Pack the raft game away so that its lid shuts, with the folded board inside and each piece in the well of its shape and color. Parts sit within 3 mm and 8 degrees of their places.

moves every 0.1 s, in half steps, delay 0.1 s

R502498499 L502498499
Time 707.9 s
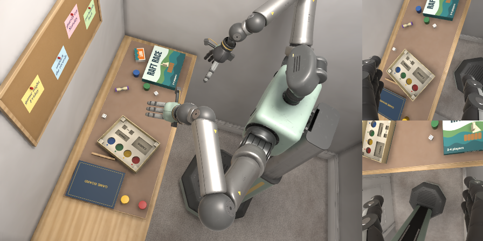C563 R567768449468594487523521595126t500425645i523574647m500574647r477574647e650676498 L517759384477585547597525502126t500576645i523426647m500426647r477426647e547695276

R502494499 L504494499
R504484499e498486501 L504484499e499484502
R504470501e498470501 L504468501e499466502
R504458501e498460501 L504456501e499456502
R504448499e502456499 L504448499e502452501
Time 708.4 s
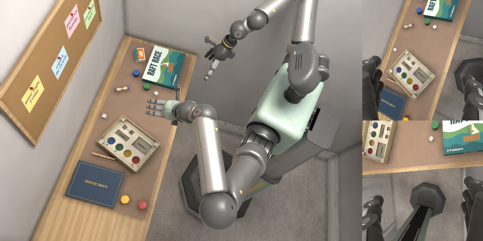C563 R567760449468594487523521595126t500425645i523574647m500574647r477574647e651670498 L517752384477585547597525502126t500576645i523426647m500426647r477426647e548689276

R502448499e502458499 L502448499e501454502
R502454499e500460500 L502454499e499456502
R502460499e498460501 L502460499e499460502
R502460501e498460501 L502460499e499458502
R502458501e498460501 L502458499e499458502
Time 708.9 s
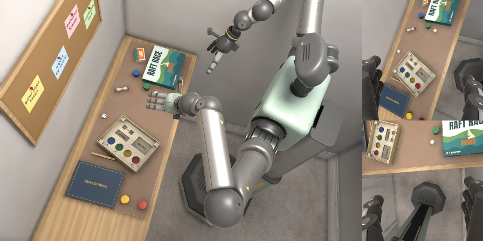C563 R567748449468594487523521595126t500425645i523574647m500574647r477574647e651658498 L517740384477585547597525502126t500576645i523426647m500426647r477426647e548677276

R504462499e496460501 L504460501e499460502
R504460499e498460501 L504458501e499458502
R504460499e498462501 L504460499e499460502
R502462499e496462501 L502464499e497460503
R502474499e492464502 L502474499e494466502
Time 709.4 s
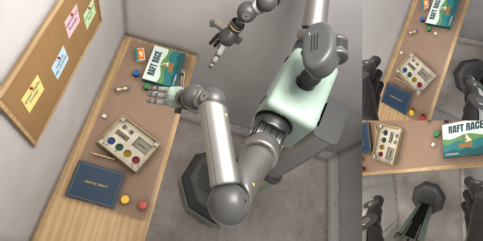C563 R567738449468594487523521595126t500425645i523574647m500574647r477574647e651648498 L517730384477585547597525502126t500576645i523426647m500426647r477426647e548667276

Re492480502
R504498501
hold
hold
hold
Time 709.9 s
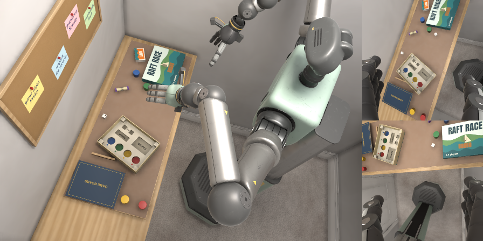C563 R567738449468594487523521595126t500425645i523574647m500574647r477574647e651645498 L517729384477585547597525502126t500576645i523426647m500426647r477426647e547665276

hold
R502498499 Li500495498r500495498
Li500487494r500487494
Li500481490r500481490
Li500484491r500484491
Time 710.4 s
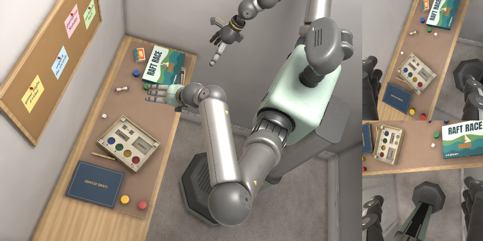C563 R567738449468594487523521595126t500425645i523574647m500574647r477574647e650645498 L517729384477585547597525502126t500576645i523415642m500426647r477415642e547665276

Li500487491r500487491
Li500488491r500488491
hold
Li500494495
Lr500498498
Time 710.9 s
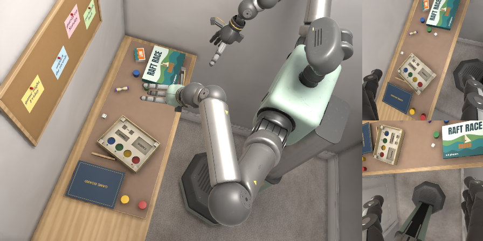C563 R567738449468594487523521595126t500425645i523574647m500574647r477574647e650645498 L517729384477585547597525502126t500576645i523398630m500426647r477398629e547665276

Ri500505498r500505498
Ri500514493r500514493
Ri500523487r500523487 Lr500498498
hold
Ri500513491r500513491 Li500498498
Ri500510492r500510492
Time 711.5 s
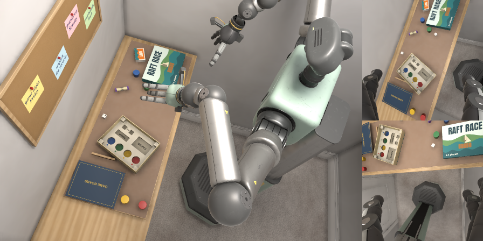C563 R567738449468594487523521595126t500425645i523595635m500574647r477595635e650645498 L517729384477585547597525502126t500576645i523399631m500426647r477399631e547665276

hold
hold
R481510492495516497500e463514510 L512514497500490484500
R457522485488532495500e430520508 L519532493501480465500
R432534477482546494500e410518495 L523546492501470450500
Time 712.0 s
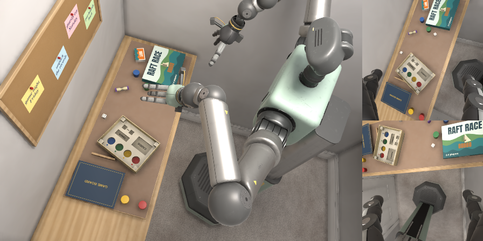C563 R564739448469594487531523592126t500424645i523603629m500574647r477603629e643648499 L519731383482587546598517507126t500576645i523399631m500426647r477399631e546666276

R413540469479554497500e403518484 L529552490501462440500
R405544461473558499500e400528483 L536552488500456430500
R400542458469562502500t500502500m500499500 L543548489499454424500t500498500i500498498m500502500r500498498
R401536460466562505500t500505500m500495500 L546538492499454426500t500495500m500505500
R400536464462562506500t500508500m500492500 L547532496497454424500t500492500m500508500
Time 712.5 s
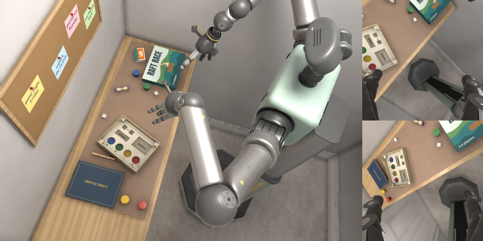C563 R538750438463592483572539557126t500426645i523603629m500573647r477603629e617656495 L528745381519587546580459543126t500574645i523399631m500427647r477399631e541676275

R395532472458562507500t500510500m500490500 L541524500496456422500t500490500i500498498m500510500
R391532479457564509500t500510500m500489500 L535518501496456422500t500490500m500511500
R387530488453566510500t500509500m500489500e441574497 L529510501498458422500t500491500m500511500
R390528500449568511500t500507499m500491499 L524502498500460421500t500493500m500511500
R391528512445570512500t500506499m500496499 L517494495502460421500t500494500m500511500
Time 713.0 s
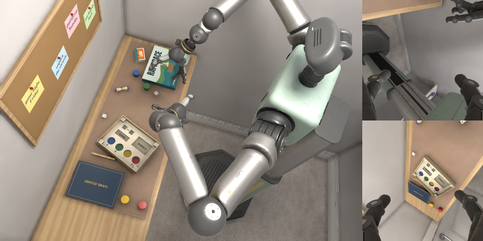C563 R505761432444579476582553480099t500440646i523603629m500556647r477603629e600675494 L538750381556556562503425566099t500560646i523400631m500444647r477400631e540695269

R395528524444568515500t500504500m500501500 L509488496506462420500t500494499m500511500
R401528539442568515500t500504501i500498502m500486500r500498502e478600510 L497484490510462421500t500493499m500511500
R409528549441566518500t500497500i500500501m500498500r500500501e486600508 L487480483513462422500t500492499m500511500
R422528556439564520500t500500499e494602508 L478476473519462425500t500492500m500512500e595638477
R433528561437564521500t500502499m500501500e500606506 L469474463526462425500t500491500m500505500e616644492
